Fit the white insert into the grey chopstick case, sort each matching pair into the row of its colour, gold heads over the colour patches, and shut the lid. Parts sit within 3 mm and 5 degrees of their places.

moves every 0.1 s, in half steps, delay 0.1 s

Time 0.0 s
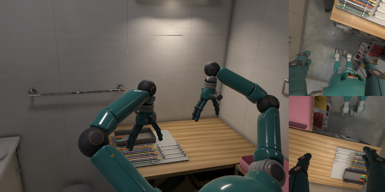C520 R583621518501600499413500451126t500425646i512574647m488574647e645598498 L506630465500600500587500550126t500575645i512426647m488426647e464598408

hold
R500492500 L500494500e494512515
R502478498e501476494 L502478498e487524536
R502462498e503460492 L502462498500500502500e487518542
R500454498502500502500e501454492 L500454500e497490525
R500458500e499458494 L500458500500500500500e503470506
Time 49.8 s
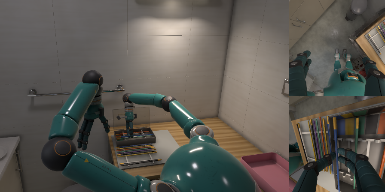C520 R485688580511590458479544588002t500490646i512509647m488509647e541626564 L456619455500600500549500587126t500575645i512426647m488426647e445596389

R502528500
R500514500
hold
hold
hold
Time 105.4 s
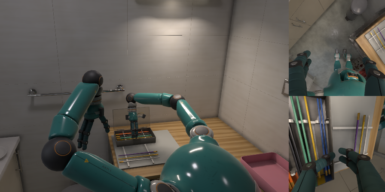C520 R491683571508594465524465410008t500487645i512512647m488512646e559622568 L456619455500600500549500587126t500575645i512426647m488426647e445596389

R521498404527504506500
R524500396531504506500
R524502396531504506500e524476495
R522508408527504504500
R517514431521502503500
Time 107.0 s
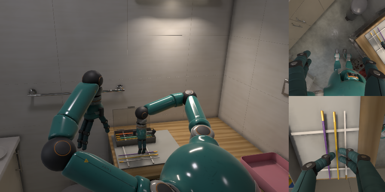C520 R503690540500600500522500402007t500487645i512512647m488511646e571618568 L456619455500600500549500587126t500575645i512426647m488426647e445596389

R506522501
R502520500
R500520500
R500518500
R500512500
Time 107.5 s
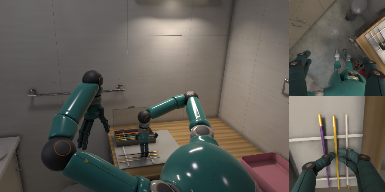C520 R504696540500600500522500402007t500487645i512512647m488511646e571620569 L456619455500600500549500587126t500575645i512426647m488426647e445596389

hold
hold
hold
Rt500505500i500495500m500496500
hold
Rt500505500i500495500m500496500
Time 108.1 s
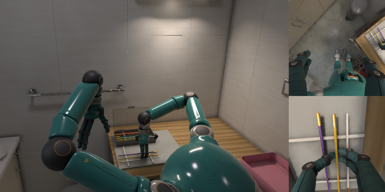C520 R504697540500600500522500402004t500489646i512510647m488510647e571620569 L456619455500600500549500587126t500575645i512426647m488426647e445596389

Rt500502499i500498499m500499499
Rt500505497i500496498m500497498
Rm500496498
R500490500t500506497i500495498m500495498
R500470500
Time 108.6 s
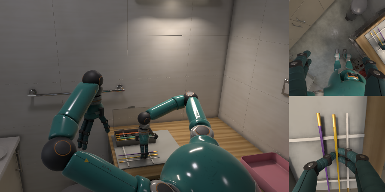C520 R505697540500600500522500402002t500490645i512509647m488510646e571620569 L456619455500600500549500587126t500575645i512426647m488426647e445596389

R499446504500510500500t500506498
R494430513500528500500e509476493
R489438526500554500500e507478493
R483468539500582500500e502490498
R480492547500600500500e496500501
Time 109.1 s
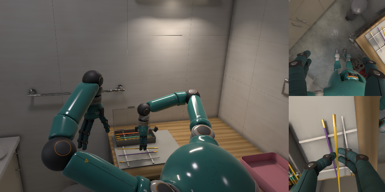C520 R503683544500600500493500400002t500490645i512509647m488510646e573616568 L456619454500600500549500587126t500575645i512426647m488426647e445596389

R480502549500604500500e492502501
R480502549500604500500e494500501
R480500547500604500500e488498500
R480500547500604500500e488498500
R480500547500604500500
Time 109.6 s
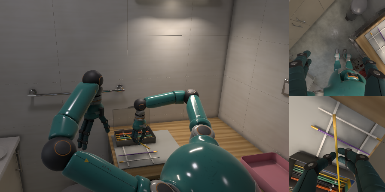C520 R497683557500600500414500449002t500490645i512509647m488510646e570616568 L456619455500600500549500587126t500575645i512426647m488426647e445596389

R480500549500604502500
R480500549500604502500
R480500549500604500500e478500499
R480500547500604500500e475494497
R480500545500602500500e475496497
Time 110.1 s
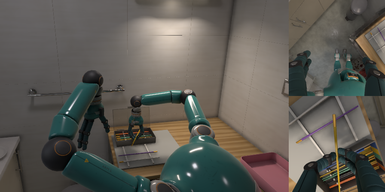C520 R492683570501600500409500541002t500490645i512509647m488510646e565616567 L456619455500600500549500587126t500575645i512426647m488426647e445596389

R480500545500600500500e473500498
R483502541500588500500e473500498
R486502534502572500500
R491508523502552500500
R496514515500532500500
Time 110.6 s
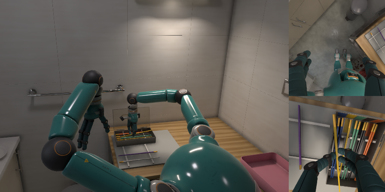C520 R487683581501600500466500594002t500490645i512509647m488510646e559616567 L456619455500600500549500587126t500575645i512426647m488426647e445596389

R497514506500514500500
R498510502500504500500
hold
hold
hold
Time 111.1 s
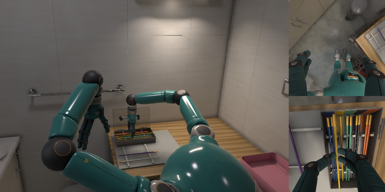C520 R487686582501600500476500597002t500490645i512509647m488510646e559617567 L456619455500600500549500587126t500575645i512426647m488426647e445596389

hold
R497514504500502500500
R493528511
R495532509
R499524504
R500514500
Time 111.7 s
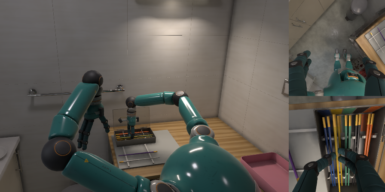C520 R486691584502600500477500597002t500490645i512509647m488510646e557619567 L456619455500600500549500587126t500575645i512426647m488426647e445596389

hold
hold
hold
hold
Rt500503499i500497499m500498499
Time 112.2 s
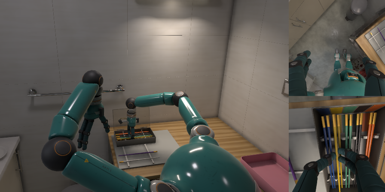C520 R486692584501600500477500597002t500490645i512509647m488510646e557619567 L456619455500600500549500587126t500575645i512426647m488426647e445596389

Rt500499500i500499500m500499500
Rt500498500i500502500m500502500
Rt500498500i500503500m500502500
Rm500502500
hold
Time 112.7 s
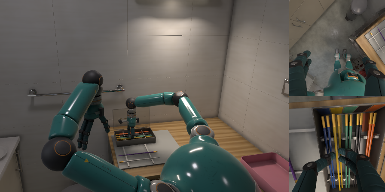C520 R486692583501600500477500597006t500488646i512511647m488512646e557619567 L456619455500600500549500587126t500575645i512426647m488426647e445596389

R498488502m500499500
R499468504502500500500m500499500
R492448519506500503500t500499500
R486434544513500504500
R481430557517500506500m500501500e487474490
